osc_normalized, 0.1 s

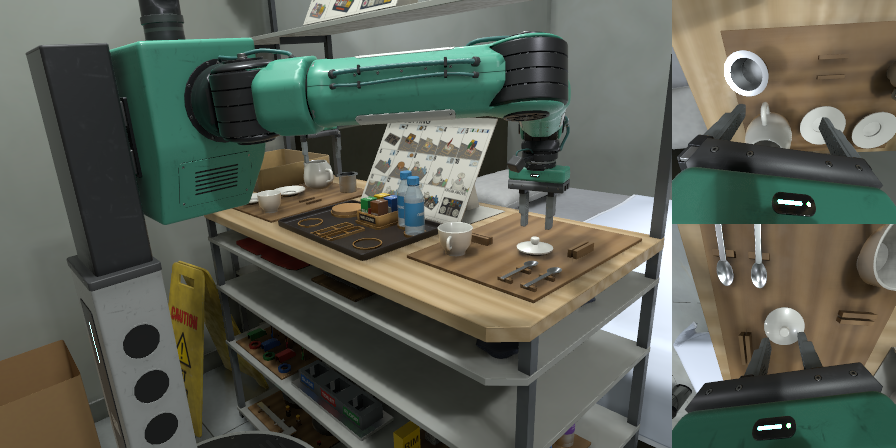R 633 -418 78, 0 0 -100, -20 98 0, 40. L 695 414 135, -1 -1 -100, -97 23 1, 110. Base. Camera -306 -942 427, 58 76 -30, 78 -63 -8

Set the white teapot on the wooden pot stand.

[0.000, 0.000, 0.000, 0.000, 0.000, 0.000, 0.28, 0.056, 0.123, 0.012, 0.008, -0.008, 0.083, -0.99, 0.000, 0.000, 0.000]
